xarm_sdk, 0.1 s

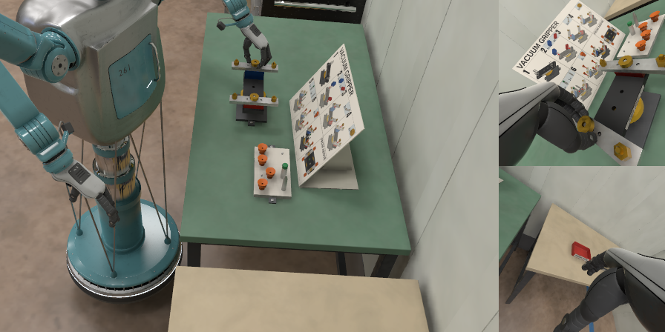R 339 -455 1153, 0 0 -100, 100 0 0, 96, tips 15 -12 123, 21 106 124, 4 106 125. L 299 445 999, -1 0 -100, -100 -1 1, 28, tips 15 -26 124, 21 -69 125, 4 -69 126. Base. Camera 973 -1061 2198, -27 63 -72, 88 47 8
right.set_servo_cartesian([338.6, -455.2, 1153.2, 179.9, 0.0, 90.0])
right.set_gripper_position(850)
right.move_thumb(15.0, -12.0, 123.1)
right.move_index(21.2, 105.6, 124.3)
right.move_middle(4.0, 106.3, 125.3)
left.set_servo_cartesian([299.4, 445.0, 998.6, 179.6, -0.1, -89.2])
left.set_gripper_position(246)
left.move_thumb(15.1, -26.2, 124.2)
left.move_index(21.4, -69.1, 125.5)
left.move_middle(4.2, -68.9, 125.7)
base.move(0.0, 0.0, 0.0)

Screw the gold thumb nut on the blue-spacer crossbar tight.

right.set_servo_cartesian([338.4, -455.2, 1153.1, 179.9, 0.0, 90.0])
left.set_servo_cartesian([300.1, 443.9, 999.2, 179.6, -0.1, -68.7])
left.set_gripper_position(314)
left.move_thumb(15.0, -22.2, 124.2)
left.move_index(21.4, -73.6, 125.4)
left.move_middle(4.2, -72.9, 125.7)
base.move(-0.1, 0.2, 0.0)
